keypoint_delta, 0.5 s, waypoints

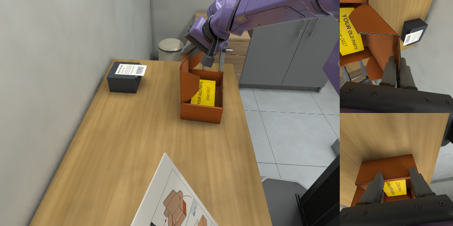R 173 487 787, -7 90 -44, 99 0 -15, 55. L 54 331 620, -45 72 53, -80 -59 12, 10. Base. Camera 566, 0 69 73, 100 0 0

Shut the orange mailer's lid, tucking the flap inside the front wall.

R499504500506502500497500501 L531534506452453487432459489 B500500500
